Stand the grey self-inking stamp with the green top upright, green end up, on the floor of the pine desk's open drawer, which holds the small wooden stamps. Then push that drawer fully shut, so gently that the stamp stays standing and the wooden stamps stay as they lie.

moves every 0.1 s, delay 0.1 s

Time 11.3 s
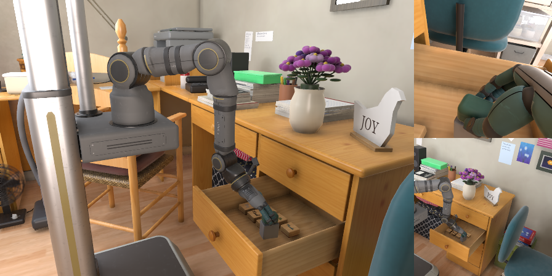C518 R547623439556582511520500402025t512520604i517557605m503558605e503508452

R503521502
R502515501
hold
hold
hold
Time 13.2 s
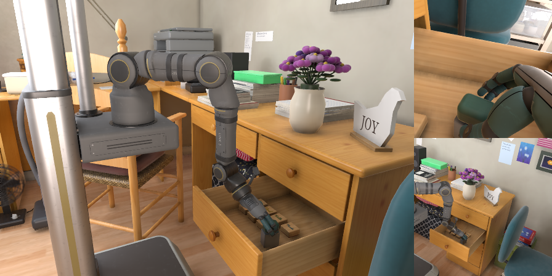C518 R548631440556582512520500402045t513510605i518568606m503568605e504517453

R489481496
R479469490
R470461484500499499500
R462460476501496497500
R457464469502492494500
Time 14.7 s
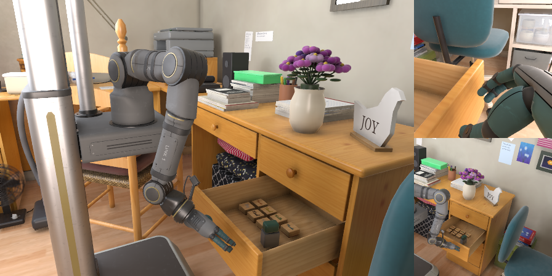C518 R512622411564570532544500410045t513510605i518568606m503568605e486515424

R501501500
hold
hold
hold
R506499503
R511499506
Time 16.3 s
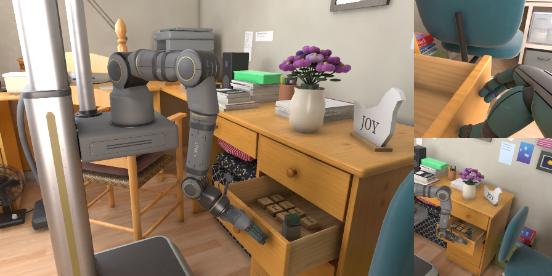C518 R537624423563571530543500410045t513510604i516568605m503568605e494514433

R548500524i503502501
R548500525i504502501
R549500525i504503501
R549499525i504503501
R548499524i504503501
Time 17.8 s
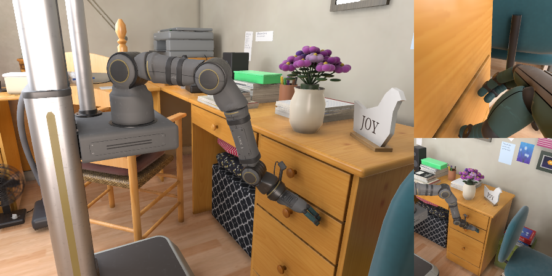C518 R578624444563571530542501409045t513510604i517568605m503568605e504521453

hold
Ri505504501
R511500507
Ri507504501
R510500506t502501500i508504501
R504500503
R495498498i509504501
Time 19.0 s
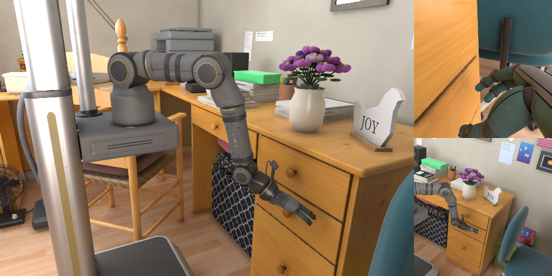C518 R570621440564571531544500410047t513510604i524572606m503568605e502515448

R478488489i496498499
R489493494t500499500i497499500
hold
R499499499
hold
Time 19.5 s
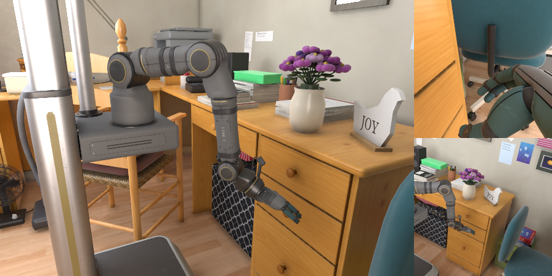C518 R560616435563571531544500410046t513510604i518569605m503568605e500509443

hold
hold
hold
hold
hold
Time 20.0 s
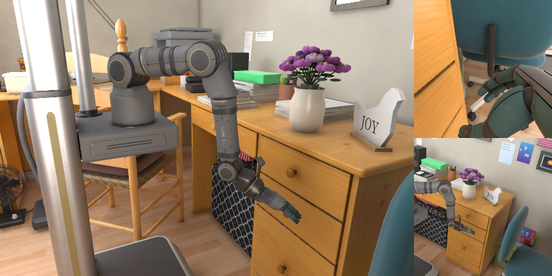C518 R560616434563571531544500410046t513510604i517569606m503568605e500509443

hold
hold
hold
hold
hold
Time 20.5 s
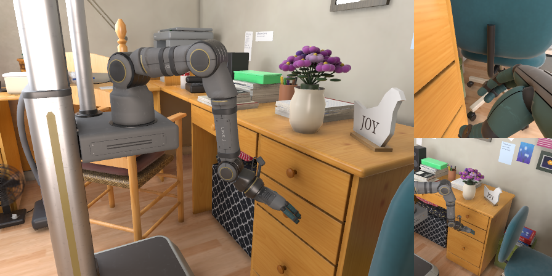C518 R560616434563571531544500410046t513510604i517569606m503568605e500509443

done
